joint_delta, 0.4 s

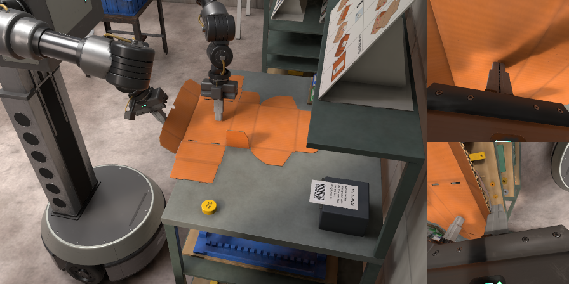R joints 85 9 -119 127 -68 -48 111, 407 -73 850, 40 18 -90, -91 -4 -41, 0. L joints 80 6 -103 71 -59 1 67, 564 3 837, 2 -27 -96, 100 4 1, 0. Torso joints 763. Base. Camera 858 -1053 1725, -21 71 -67, 97 25 -4

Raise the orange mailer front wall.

R538581565448571617337500 L489494492481505506489505 T499
